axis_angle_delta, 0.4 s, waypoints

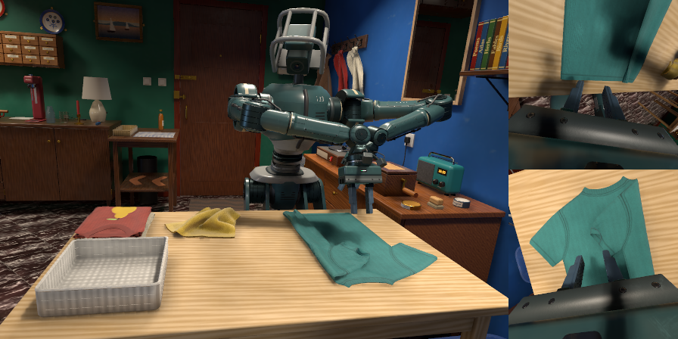R 520 63 916, 37 0 -93, 0 -100 0, 35. L 289 126 903, 1 -40 -92, 0 -92 40, 35. Base. Camera 1334 -399 1229, -96 18 -23, 17 98 5

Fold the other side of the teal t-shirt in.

right position: -9.6 -4.0 0.9; rotation: 0.03 1.00 -0.03 9.6
left position: 4.9 9.7 1.4; rotation: 0.96 -0.27 0.06 16.2
base: 0.0 0.0 0.0
